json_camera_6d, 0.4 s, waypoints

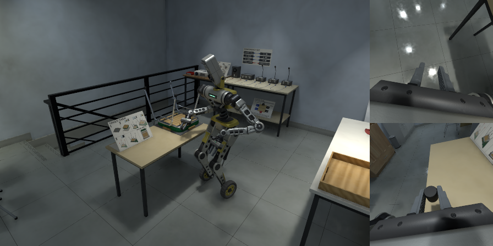R -29 55 2300, -44 76 -48, -86 -20 46, 29. L 226 262 1905, -48 87 12, -45 -36 82, 34. Base. Camera 1720, 0 -92 -40
{"right": {"position": [-0.029, 0.055, 2.300], "rotation": [-0.252, -0.619, -0.744, -0.863, -0.205, 0.463], "gripper": 0.029}, "left": {"position": [0.226, 0.262, 1.905], "rotation": [-0.758, -0.334, -0.560, -0.447, -0.360, 0.819], "gripper": 0.034}, "base": [0.000, 0.000, 0.000]}

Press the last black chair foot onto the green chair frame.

{"right": {"position": [-0.029, 0.055, 2.300], "rotation": [-0.251, -0.619, -0.744, -0.862, -0.206, 0.463], "gripper": 0.000}, "left": {"position": [0.226, 0.262, 1.905], "rotation": [-0.758, -0.334, -0.560, -0.447, -0.360, 0.819], "gripper": 0.034}, "base": [0.000, 0.000, -0.030]}
